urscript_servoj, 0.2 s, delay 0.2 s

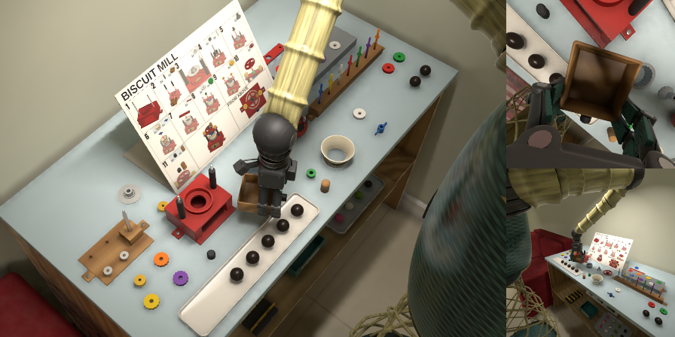R joints 107 21 42 123 82 48 74, 531 -63 893, -1 0 -100, 42 -91 0, 82. Torso joints 791. Base. Camera 146 552 2062, 33 -46 -83, -81 -58 0
servoj([1.8660, 0.3579, 0.7344, 2.1456, 1.4237, 0.8412, 1.2834])
rq_move(68)
set_torso([0.791])
set_base([0.000, 0.000, 0.0000])

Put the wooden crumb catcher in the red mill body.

servoj([1.8215, 0.2814, 0.8054, 2.0841, 1.4543, 0.8723, 1.5832])
rq_move(90)
set_base([0.000, 0.000, 0.0001])
